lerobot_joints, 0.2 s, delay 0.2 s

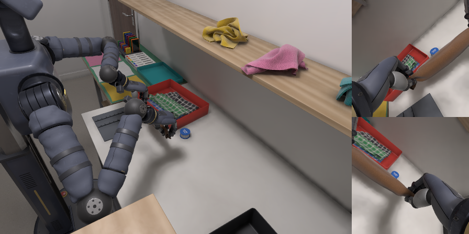R joints 10 55 -10 138 40 -80 34, 449 -258 960, 14 2 -99, 97 18 14, 2, tips 15 35 125, 22 52 126, 2 52 126, -12 48 122, -27 49 109. L joints 80 15 -93 123 34 -101 100, 439 -32 960, 15 -1 -99, -99 6 -15, 1, tips 17 -36 125, 21 -53 127, 1 -50 126, -13 -48 122, -27 -49 109. Torso joints 696. Base. Camera 154 -889 1588, 37 69 -62, 89 -47 1
{"right_j1.pos": 9.8, "right_j2.pos": 54.6, "right_j3.pos": -9.6, "right_j4.pos": 137.8, "right_j5.pos": 40.0, "right_j6.pos": -79.6, "right_j7.pos": 34.1, "right_grip.pos": 2, "right_thumb_x.pos": 15.2, "right_thumb_y.pos": 35.3, "right_thumb_z.pos": 124.9, "right_index_x.pos": 21.9, "right_index_y.pos": 51.9, "right_index_z.pos": 125.8, "right_middle_x.pos": 1.9, "right_middle_y.pos": 52.2, "right_middle_z.pos": 125.7, "right_ring_x.pos": -12.2, "right_ring_y.pos": 48.2, "right_ring_z.pos": 121.9, "right_little_x.pos": -27.2, "right_little_y.pos": 48.9, "right_little_z.pos": 108.7, "left_j1.pos": 79.8, "left_j2.pos": 15.0, "left_j3.pos": -93.1, "left_j4.pos": 123.5, "left_j5.pos": 34.2, "left_j6.pos": -101.2, "left_j7.pos": 100.0, "left_grip.pos": 1, "left_thumb_x.pos": 16.8, "left_thumb_y.pos": -35.5, "left_thumb_z.pos": 125.0, "left_index_x.pos": 20.8, "left_index_y.pos": -53.5, "left_index_z.pos": 126.5, "left_middle_x.pos": 1.4, "left_middle_y.pos": -50.2, "left_middle_z.pos": 126.1, "left_ring_x.pos": -12.5, "left_ring_y.pos": -47.5, "left_ring_z.pos": 122.1, "left_little_x.pos": -27.1, "left_little_y.pos": -49.3, "left_little_z.pos": 108.7, "t1.pos": 695.9, "forward.pos": 0.0, "left.pos": 0.0, "turn_left.pos": 0.0}

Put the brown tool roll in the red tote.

{"right_j1.pos": 22.9, "right_j2.pos": 46.2, "right_j3.pos": -19.6, "right_j4.pos": 132.3, "right_j5.pos": 34.8, "right_j6.pos": -82.8, "right_j7.pos": 32.9, "right_grip.pos": 0, "right_thumb_x.pos": 20.3, "right_thumb_y.pos": 75.0, "right_thumb_z.pos": 104.2, "right_index_x.pos": 18.5, "right_index_y.pos": 30.1, "right_index_z.pos": 114.7, "right_middle_x.pos": 5.1, "right_middle_y.pos": 41.1, "right_middle_z.pos": 120.0, "right_ring_x.pos": -12.0, "right_ring_y.pos": 47.3, "right_ring_z.pos": 121.5, "right_little_x.pos": -27.1, "right_little_y.pos": 48.8, "right_little_z.pos": 108.8, "left_j1.pos": 82.2, "left_j2.pos": 22.6, "left_j3.pos": -92.5, "left_j4.pos": 123.7, "left_j5.pos": 32.8, "left_j6.pos": -96.4, "left_j7.pos": 96.4, "left_grip.pos": 0, "left_thumb_x.pos": 20.4, "left_thumb_y.pos": -75.6, "left_thumb_z.pos": 103.8, "left_index_x.pos": 19.1, "left_index_y.pos": -29.1, "left_index_z.pos": 115.3, "left_middle_x.pos": 5.4, "left_middle_y.pos": -37.3, "left_middle_z.pos": 119.1, "left_ring_x.pos": -12.5, "left_ring_y.pos": -47.2, "left_ring_z.pos": 121.9, "left_little_x.pos": -27.1, "left_little_y.pos": -49.4, "left_little_z.pos": 108.7, "t1.pos": 696.2, "forward.pos": 0.0, "left.pos": 0.0, "turn_left.pos": 0.0}
